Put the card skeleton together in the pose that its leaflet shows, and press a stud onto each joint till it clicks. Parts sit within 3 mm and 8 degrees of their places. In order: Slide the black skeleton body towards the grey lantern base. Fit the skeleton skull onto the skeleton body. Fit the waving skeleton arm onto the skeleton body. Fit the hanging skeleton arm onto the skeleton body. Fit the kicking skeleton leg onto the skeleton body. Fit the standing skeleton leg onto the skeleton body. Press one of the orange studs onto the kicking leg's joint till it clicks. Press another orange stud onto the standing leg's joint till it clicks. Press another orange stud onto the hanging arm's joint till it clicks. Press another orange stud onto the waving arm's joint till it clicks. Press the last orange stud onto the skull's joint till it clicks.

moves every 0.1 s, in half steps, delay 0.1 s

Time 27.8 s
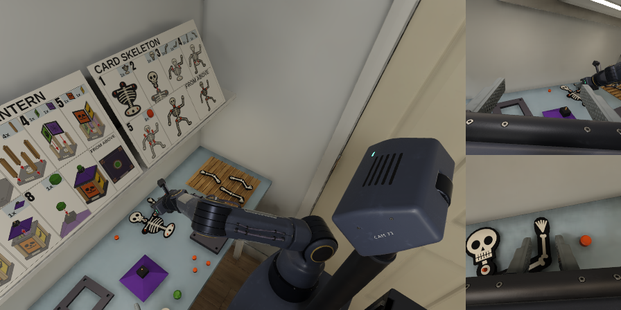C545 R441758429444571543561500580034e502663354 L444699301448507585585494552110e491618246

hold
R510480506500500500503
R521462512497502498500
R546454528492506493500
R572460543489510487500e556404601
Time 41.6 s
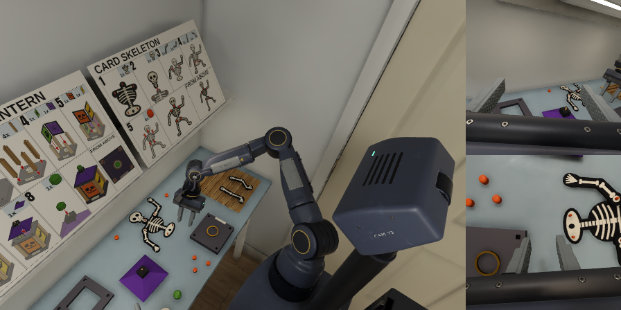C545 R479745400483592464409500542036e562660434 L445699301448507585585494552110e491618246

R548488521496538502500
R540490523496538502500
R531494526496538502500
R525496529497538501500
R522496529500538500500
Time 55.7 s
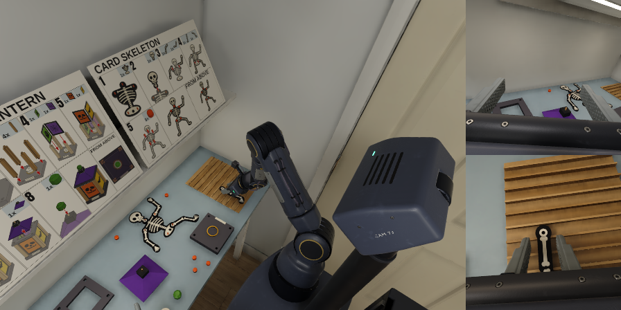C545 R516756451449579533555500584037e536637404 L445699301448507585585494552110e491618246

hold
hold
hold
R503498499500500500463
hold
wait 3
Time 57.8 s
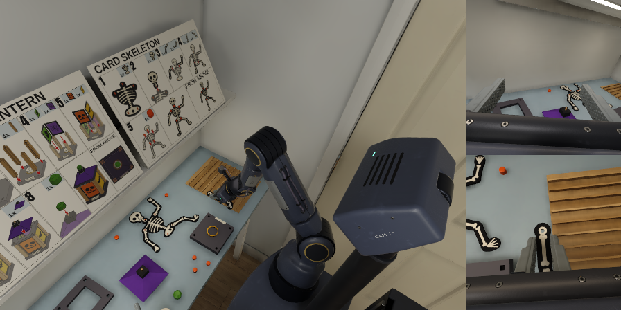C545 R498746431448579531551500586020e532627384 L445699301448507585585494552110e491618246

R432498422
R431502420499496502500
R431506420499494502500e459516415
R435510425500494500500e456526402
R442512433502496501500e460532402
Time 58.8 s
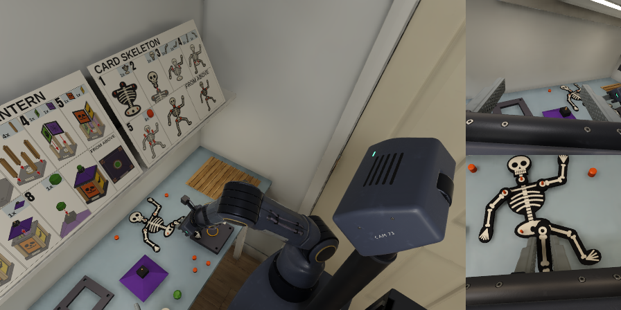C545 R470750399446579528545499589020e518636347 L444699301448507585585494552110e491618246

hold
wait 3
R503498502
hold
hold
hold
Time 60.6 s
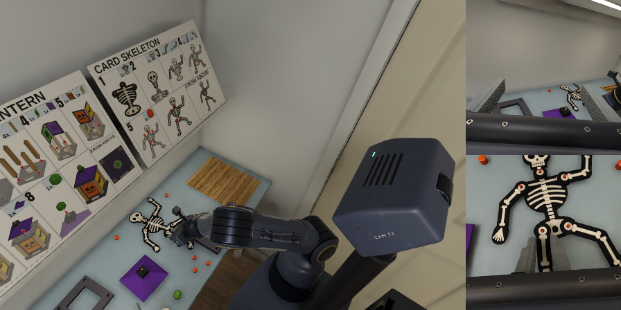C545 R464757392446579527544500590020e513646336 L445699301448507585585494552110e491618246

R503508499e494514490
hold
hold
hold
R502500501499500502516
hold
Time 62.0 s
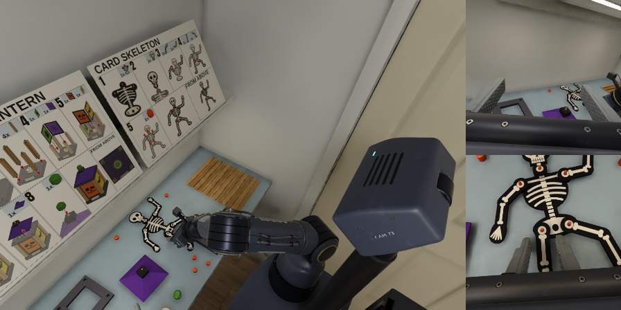C545 R464759392445579527544500590036e512648335 L444699301448507585585494552110e491618246

R499462513
R492452537501504503500
R484450563501506505500
R480460581503508507500
R477472593505508508500
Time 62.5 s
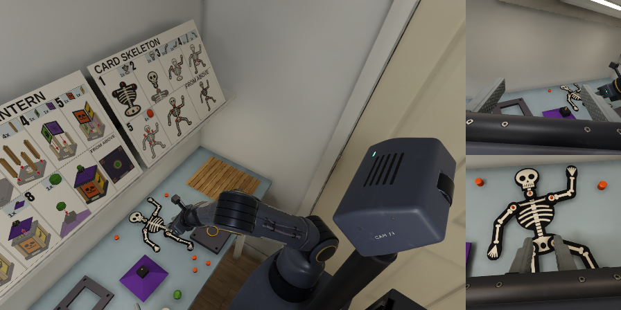C545 R460748404444577530547500588030e515639347 L445699301448507585585494552110e491618246

R474486599505508508500
R474496599505510508500
R476504595505510508500
R477510593505508508500
R480514581503506507500
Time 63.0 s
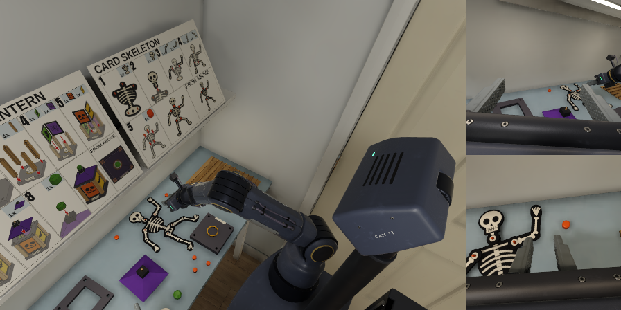C545 R453747430442572538555500584030e511645364 L444699301448507585585494552110e491618246

R485516565503506507500
R488516548502506504500
R491512534
R496506519502502501500
hold
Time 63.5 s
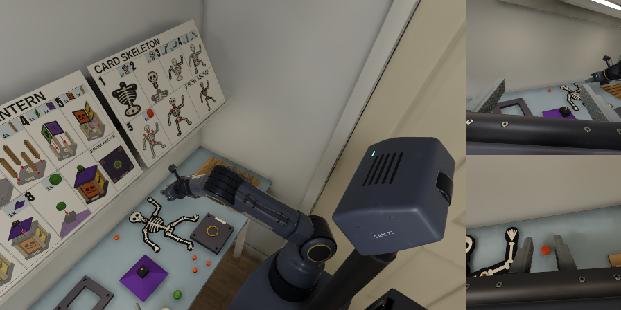C545 R449751443442570541558500582030e508651373 L445699301448507585585494552110e491618246

hold
hold
R503514499
R503530499
R502534501
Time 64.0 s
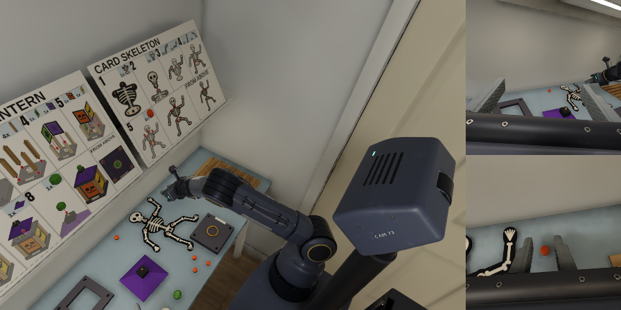C545 R449754442442570542558500581030e506654371 L445699301448507585585494552110e491618246

R502526501
R503514499
hold
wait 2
R502498501499500502470
hold
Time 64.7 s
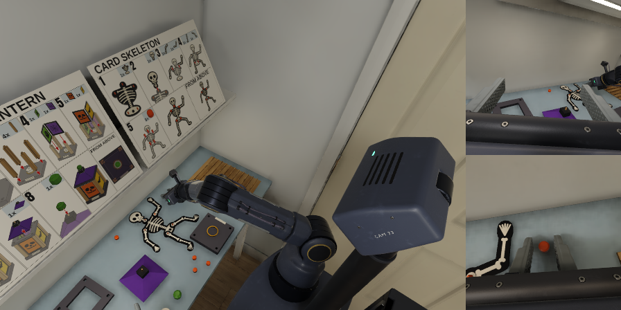C545 R449758442442570542558500581030e504658371 L444699301448507585585494552110e491618246

hold
hold
hold
hold
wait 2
R505484496500498500500
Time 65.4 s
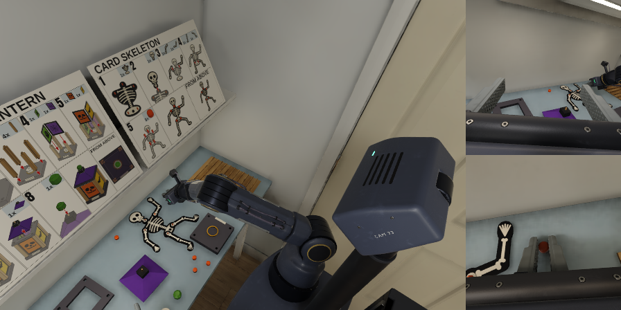C545 R449758442442570541558500581015e504658371 L444699301448507585585494552110e491618246

R506470485500496500500
R515466460500490500500
R522470436500482500500
R525476422500478500500e509474445
R526482420500478500500e508478444
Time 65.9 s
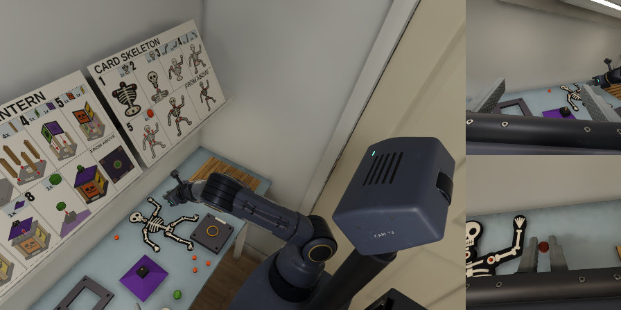C545 R452751432438570536550500587015e507650363 L445699301448507585585494552110e491618246

R524486424500480500500e510480452
R521488438500484500500
R517492452500488500500
R512492468500490500500
R507496483
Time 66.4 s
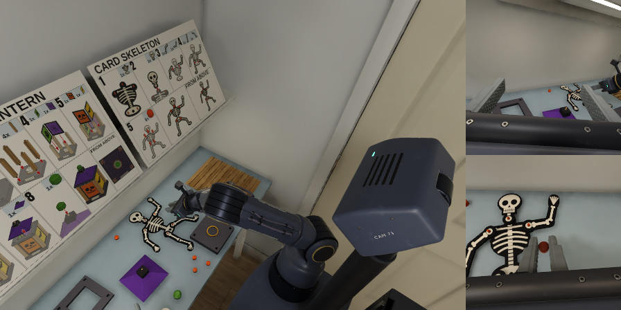C545 R458748415433570526536500593015e510646353 L444699301448507585585494552110e491618246

hold
hold
R502498501
R504498498
R506502485
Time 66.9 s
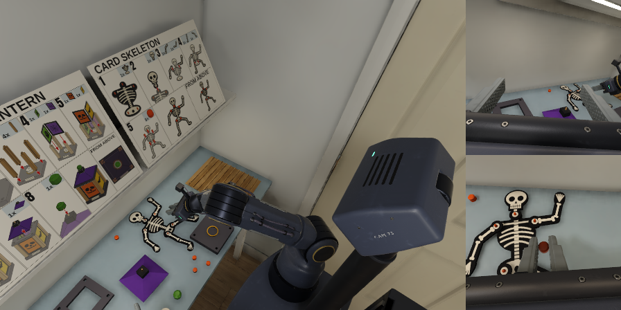C545 R458748414433570525535500594015e510645353 L444699301448507585585494552110e491618246

R512506472
R515512463
R516516461
R512522472
R505524487
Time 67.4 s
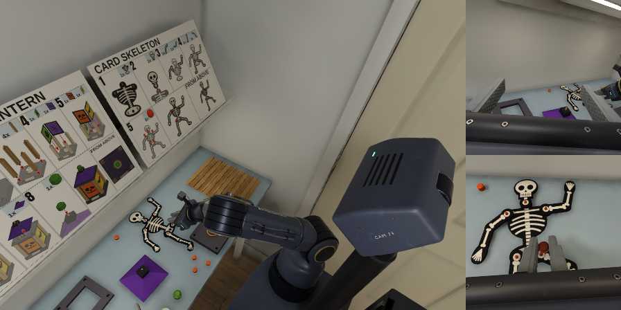C545 R461752405433570525535500594015e509648345 L445699301448507585585494552110e491618246

R505522496
R503514499
R502512501
R502514501
R502514501
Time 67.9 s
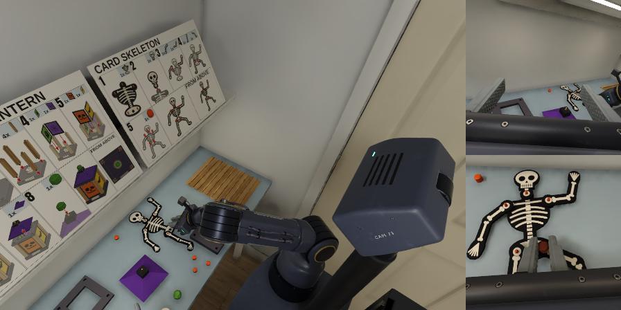C545 R461756405433569525535500594015e507653344 L445699301448507585585494552110e491618246

R503516499
R503516499
hold
R502510501
R503504499
hold
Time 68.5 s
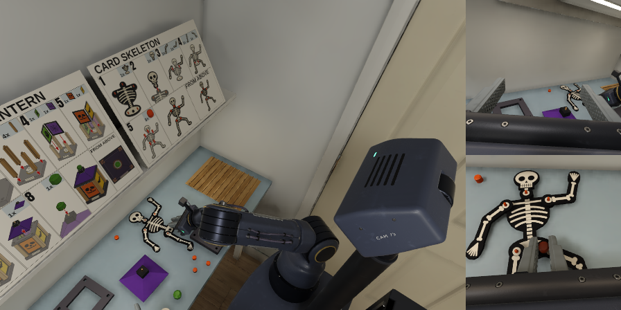C545 R461756405432569525535500594015e507653344 L445699301448507585585494552110e491618246

R503504499498500499500
hold
hold
R502498501500500500500
hold
hold
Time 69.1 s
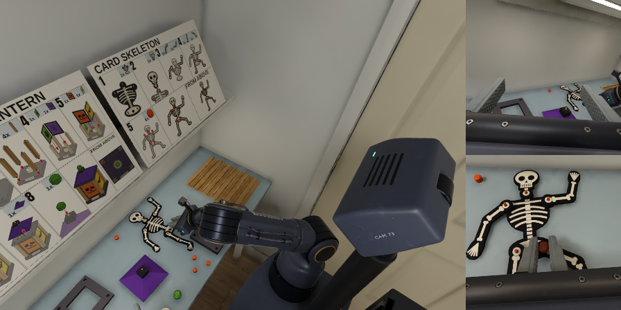C545 R461756405432569525535500594015e507653344 L444699301448507585585494552110e491618246

hold
R503500499500500500515
hold
hold
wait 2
R502498501
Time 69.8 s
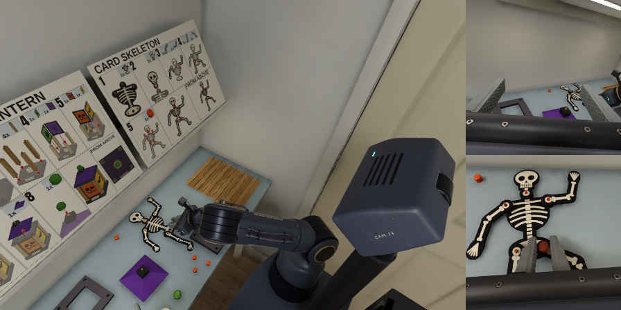C545 R461756405433569525535500594030e507653344 L444699301448507585585494552110e491618246

hold
hold
R507482497498498499500
R512466488498494499500
R527456467498486499500
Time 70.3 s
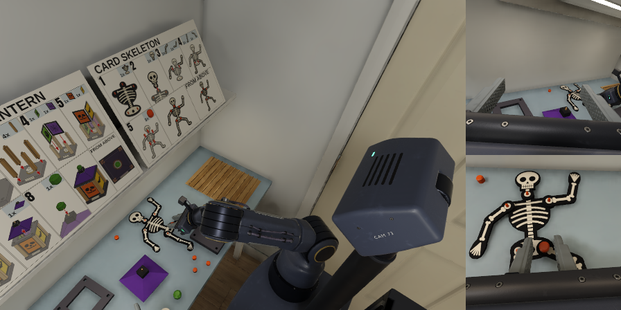C545 R462753404432570523533500594030e509649345 L444699301448507585585494552110e491618246

R543454444499476497500
R553466427499468497500
R557482420499464497500e527472479
R559496421500464496500e517486475
R558506423500466496500e508496479
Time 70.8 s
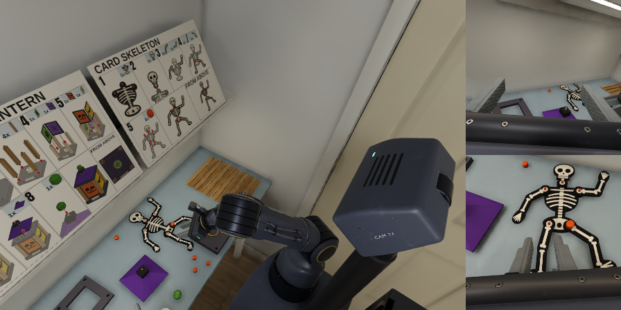C545 R476746385431572504506500600030e517638340 L445699301448507585585494552110e491618246

R553516429499470497500e499508483
R544522442499474497500e492518486
R535522456499480497500e488520488
R526516469499486497500e491516492
R516510484498492499500
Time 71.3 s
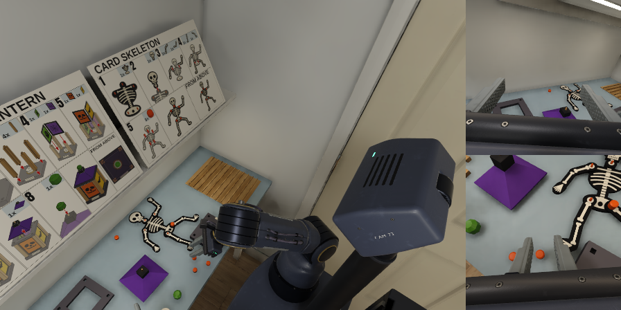C545 R486751371433574490485500599030e516642335 L444699301448507585585494552110e491618246

hold
hold
hold
R500514500
R500530500
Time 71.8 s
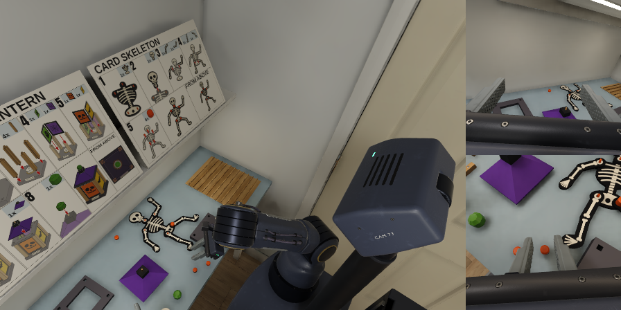C545 R487752370434574488483500599030e515644336 L445699301448507585585494552110e491618246

R502534501
R503528502
R503516499
hold
hold
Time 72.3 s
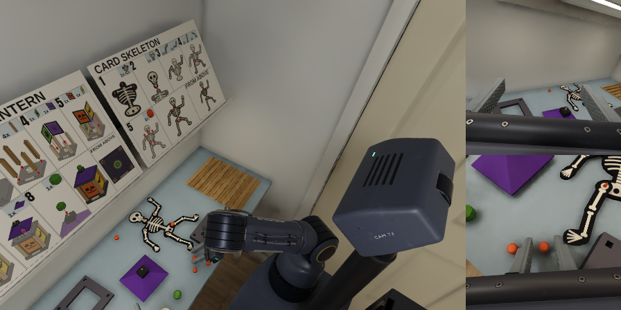C545 R487759370434574488483500599030e510650337 L445699301448507585585494552110e491618246

hold
R502498501500500500470
hold
hold
hold
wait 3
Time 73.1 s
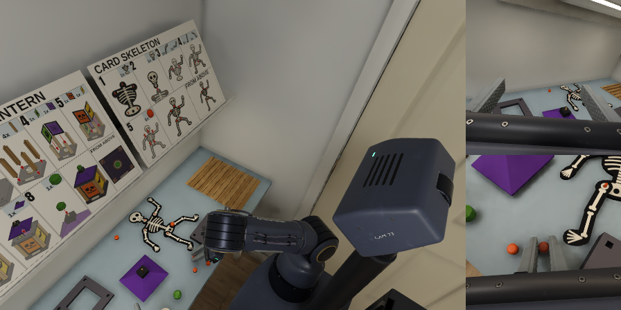C545 R487758370434574488483500599015e510650337 L444699301448507585585494552110e491618246

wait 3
R495480509500502500500
R483464518500508500500e524462495
R459462538500516500500e525460501
R437468556502524501500e519468511
R430476563502526501500e512478519
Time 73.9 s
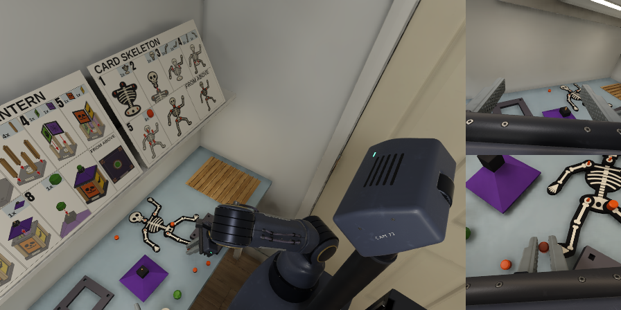C545 R478751378433574496494500600015e515642338 L444699301448507585585494552110e491618246

R438480558500524500500e506486517
R454484542500518500500
R468488530502514501500
R485494517
hold
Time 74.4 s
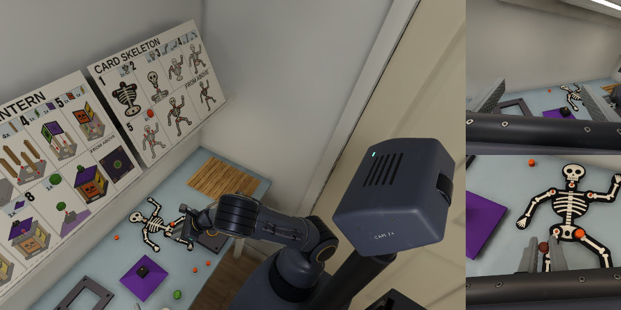C545 R466748388433574507509500600015e516640342 L444699301448507585585494552110e491618246

hold
hold
R490502508
R477508519
R470514527
R469518528
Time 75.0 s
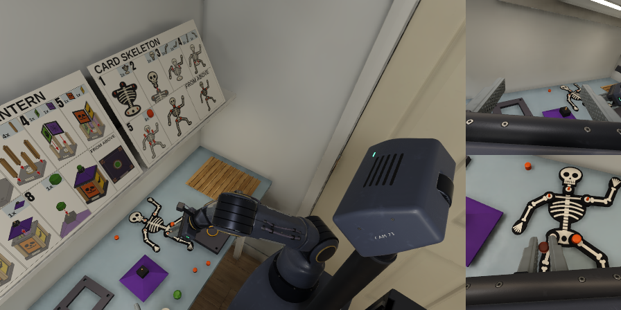C545 R462749391433574507509500600015e513642345 L444699301448507585585494552110e491618246

R479520520
R490522508
R499520502
R502514501
R502512501
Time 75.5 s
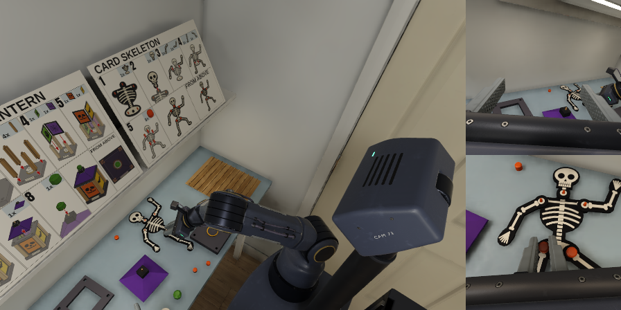C545 R458755394433574506509500600015e509648348 L444699301448507585585494552110e491618246

R502514501
R503514499e490516497
R504516500e490518497
R504518500e494514499
Re496508502
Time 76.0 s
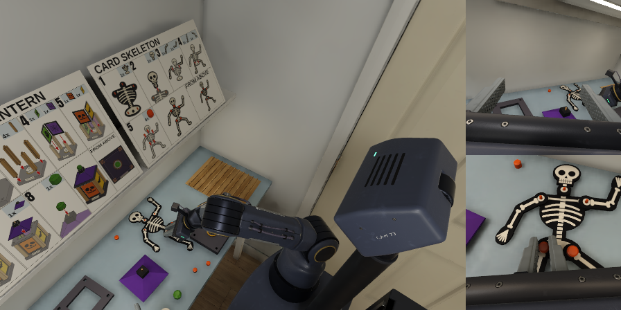C545 R458757394432573507509500600015e508650347 L445699301448507585585494552110e491618246

R504510500
R504504500
hold
hold
hold
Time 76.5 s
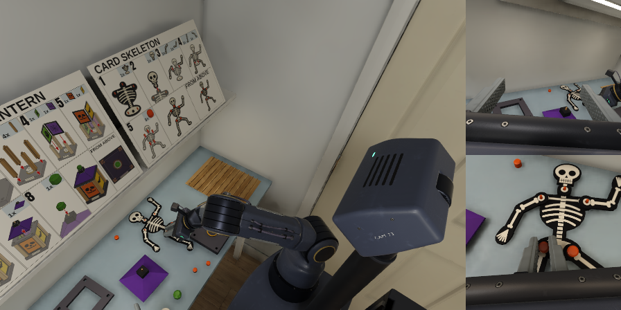C545 R458757394432573506509500600015e508649348 L444699301448507585585494552110e491618246

R502498501500500500500
hold
hold
hold
R503500499500500500515
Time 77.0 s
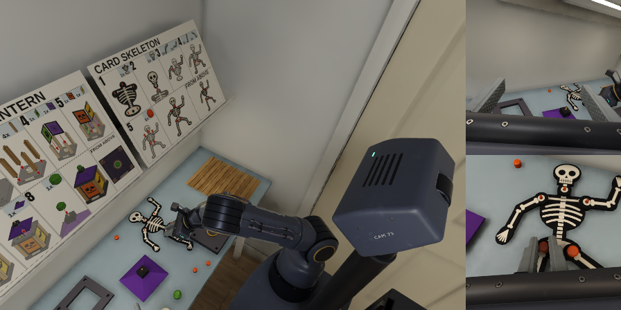C545 R458757394432573506509500600015e509649348 L444699301448507585585494552110e491618246

hold
hold
hold
hold
hold
R497480501
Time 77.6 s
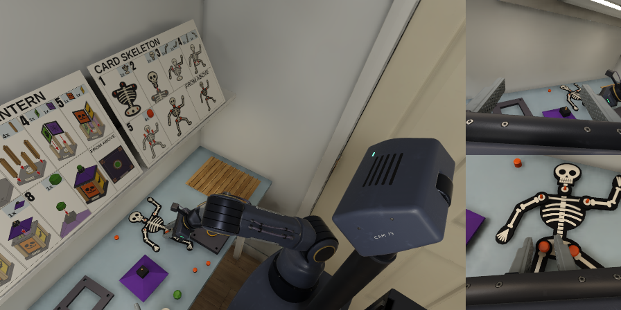C545 R458757394432573506509500600030e508649348 L444699301448507585585494552110e491618246

R485462498
R452462490503496502500
R421474484505494503500
R398484479506496506500e492516493
R396490480503498507500e484526495
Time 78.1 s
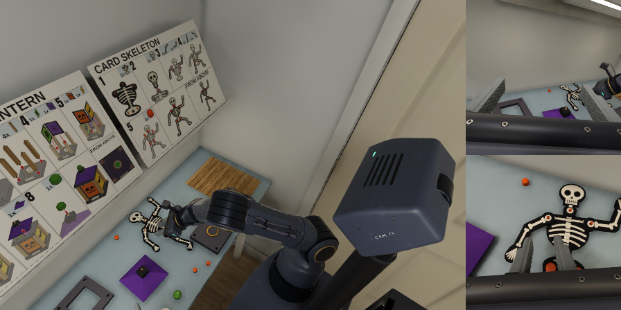C545 R445750392431572506506497600030e510646348 L444699301448507585585494552110e491618246

R393490481501500505500
R394488483500502507500
R407494492498504508500
R423500496496504507500
R443510501495502504500
